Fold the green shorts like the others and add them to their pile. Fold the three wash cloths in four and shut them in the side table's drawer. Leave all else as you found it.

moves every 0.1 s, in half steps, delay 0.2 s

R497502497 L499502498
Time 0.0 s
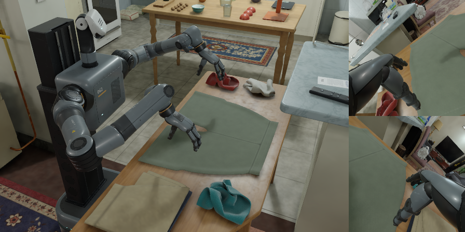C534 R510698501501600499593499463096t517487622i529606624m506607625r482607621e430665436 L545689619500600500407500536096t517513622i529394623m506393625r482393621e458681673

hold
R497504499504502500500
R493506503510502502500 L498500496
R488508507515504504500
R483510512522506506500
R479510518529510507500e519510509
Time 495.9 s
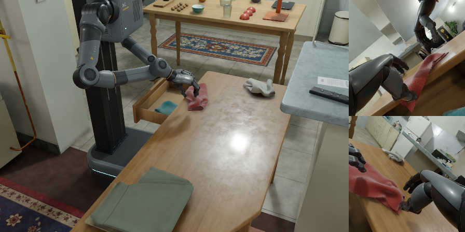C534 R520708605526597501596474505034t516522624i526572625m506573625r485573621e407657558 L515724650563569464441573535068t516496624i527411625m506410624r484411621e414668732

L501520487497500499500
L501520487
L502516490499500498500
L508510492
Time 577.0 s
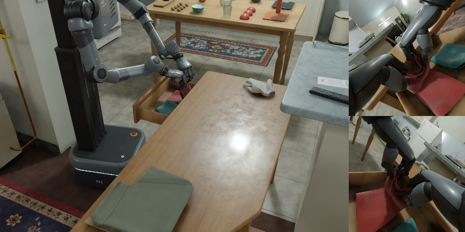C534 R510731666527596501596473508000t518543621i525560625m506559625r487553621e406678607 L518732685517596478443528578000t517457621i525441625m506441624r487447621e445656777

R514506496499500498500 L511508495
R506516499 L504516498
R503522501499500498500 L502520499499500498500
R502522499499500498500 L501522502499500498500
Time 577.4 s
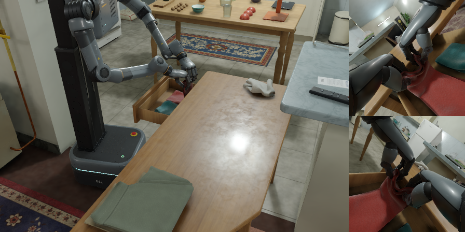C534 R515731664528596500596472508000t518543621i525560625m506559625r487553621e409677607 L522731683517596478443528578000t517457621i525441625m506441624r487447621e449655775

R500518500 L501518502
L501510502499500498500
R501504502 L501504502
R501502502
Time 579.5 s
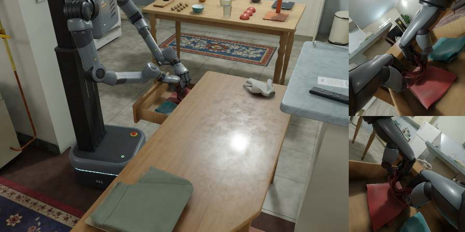C534 R504742668530595500595470508000t518543621i525560625m506559625r487553621e402679611 L512742688520595478444530577000t517457621i525441625m506441624r487447621e436663774

R486522508501500502500 L488522507501500502500
R488520507502500504500 L490520507502500504500
R492518506 L493518505
R495516504501500502500 L495514504
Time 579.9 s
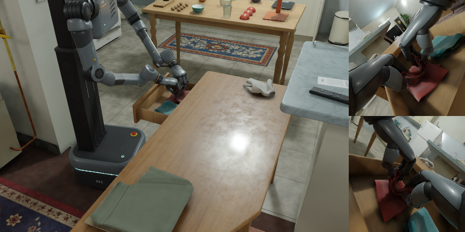C534 R501747670529596500595471508000t518543621i525560625m506559625r487553621e400680612 L509747689519596478444529578000t517457621i525441625m506441624r487447621e433664773

R497512503501500502500 L496512502501500502500
L499506503
hold
hold
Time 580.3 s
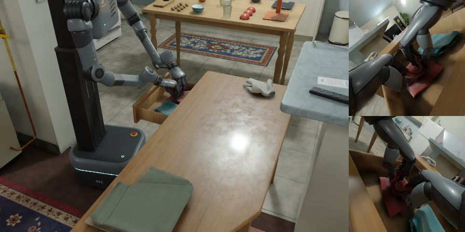C534 R499750671528596501596472508000t518543621i525560625m506559625r487553621e400680613 L507750690517596479443527578000t517457621i525441625m506441624r487447621e433665773

hold
R498502501501500502500t502522489i498481492m500490495 L499502503501500502500t503478489i499518493m500509496
R496504502502502505500t501510496i499488496m500495497r500503500 L497504503502500505500t501490496i499510496m500505498r500497500
R496504500501502508500t499494501i500498499m500501499r499508500 L498504505503498507500t500505501i500501499m500499499r499492500
R496502502501502508500t499490503i500500499m500501500 L498502505502498505500t500509502i500499500m500498500
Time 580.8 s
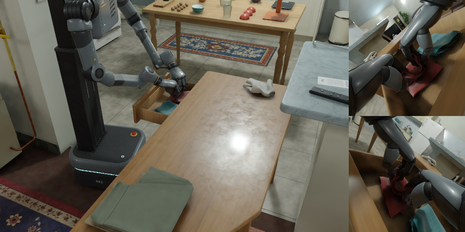C534 R499750671527596501596473508000t518543621i525560625m506559625r487553621e400680613 L507750690516596479443526578000t517457621i525441625m506441624r487447621e434664773

R496502500502502505500t499485502i500504499m500505499r499509500 L498502505502498505500t500514502i501495500m500494500r499491500
R495502502502500505500t499489502i500503500m500503500r500503500 L496502506503498507500t500511502i500496500m500497500r500497500
R494502501502500505500t500491500i501507500m500506500r499506500 L496502506503500507500t500510501i501493500m500494500r500494500
R496502502503502507500t500498500m500502500r500502500 L498502505502500505500t500502500i500498500m500498500r500498500
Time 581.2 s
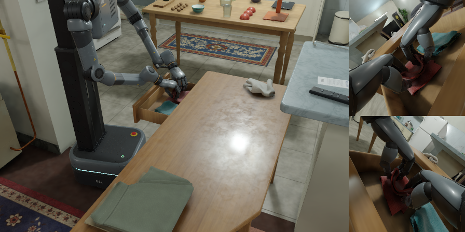C534 R498750671522597503597478505010t517534623i525561624m506561625r486561621e400680614 L506751691512597481441522578010t517465623i525439625m506439624r486439621e436663774

R496502502501502508500t500497500i501506500m500505500r499506500 L498502505502498505500t500503500i500495500m500495500r499494500
R495500502502502505500t500499500m500503500r500503500 L495502504503498507500t500501500i500498500m500498500r500497500
R494500501502502505500t500496500i500505500m500505500r500505500 L496502506503500507500t500505500i500495500m500495500r500495500
R494502501501502508500t500497500i500501500m500502500 L496502506502500505500t500502500i500498500m500498500r500498500
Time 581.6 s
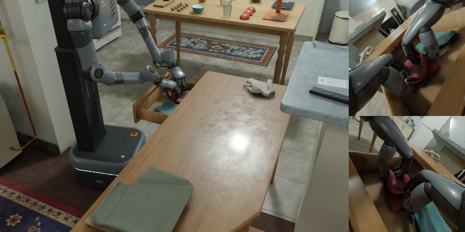C534 R497751671517598505598483504024t517527624i525568624m506566624r486566621e400680613 L505751692508598484439518578022t517473624i525434625m506434624r486434621e439661775

R496500502501500508500t500495500i500504500m500505500r500505500 L496502506502498505500t500505500i500495500m500495500r500495500
R495500504502500505500t500497500i500501500m500502500r500503500 L498500505503498507500t500502500i500498500m500498500r500498500e521486504
R496500502502502505500t500495500i500504500m500505500r500504500 L498500505502500505500t500505500i500495500m500495500r500495500e523484503
R496500500502502505500m500503500 L498498505502500504500
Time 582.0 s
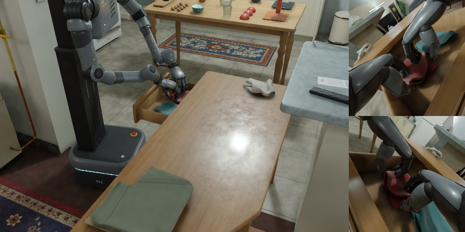C534 R495751671512599506599488503031t517523624i526571624m506570624r485571621e399680613 L504751693503599486438513577030t517476624i526430625m506430624r485429621e442658776

R499494498 L499494503
R499488498t500499500e502498484 L501486502501500502500
R501482497 L504482505
R500478496 L504478505
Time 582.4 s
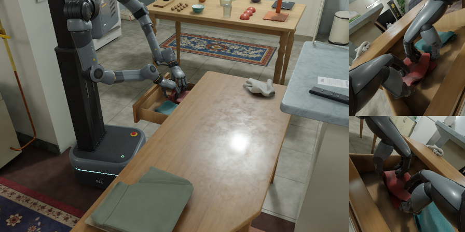C534 R495750671509599508600491502040t517519624i526575624m506575625r485575621e399680612 L504750693500599487437510577039t517481624i526425625m506425624r485425621e445656777

R500474496 L506474504
R499472494 L505472502
R501482497 L503482501
hold
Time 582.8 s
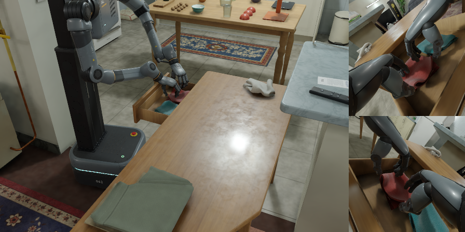C534 R495745670509599508600491502040t517518624i526575624m506575625r485575621e399679609 L505745694500599488437510577040t517481624i526425625m506425624r485425621e447652780

hold
L501502502
R501498502t500498500i500502500m500502500r500502500 L501500502t500502500i500498500m500498500r500498500
R499488498499498498500 L501490502
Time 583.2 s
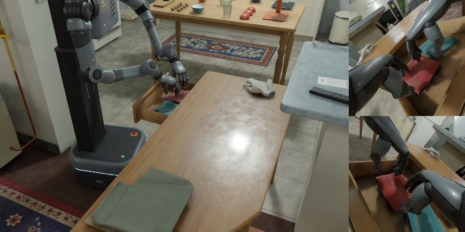C534 R495743669509599508600491502040t517518624i526575624m506575625r485575621e399679609 L505743694500599488437510577040t517481624i526425625m506425624r485425621e447650780

R500478496 L501478502499502498500
R499466492499496498500 L503466503
R498456490500494496500 L504456505497504497500
R499448487500494496500 L508448508497504497500
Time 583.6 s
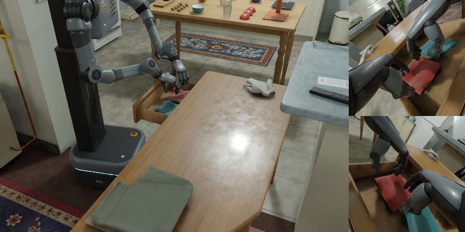C534 R495738668510599508599489504044t517517624i526577624m506577625r485577621e398679606 L506738694501599487438510578043t517483624i526423625m506423624r485423621e448648782

R500446485500494496500 L510446509497504497500
R499446483500494496500e494488461 L513446510497504497500
R498450481499494494500e494488461 L516450511497504497500
R497452479499492494500 L516452512497504497500
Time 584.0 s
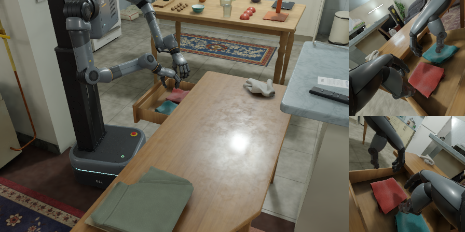C534 R494726664514599509599486508044t517517624i526577624m506577625r485577621e396677600 L508726695503599485441514579043t517483624i526423625m506423624r485423621e450639787

R497454479499492494500 L520452515497506497500
R499456477500490491500 L523452518496508495500
R500458474500488491500 L527454523496506495500
R499458472500488491500 L533456529494506496500
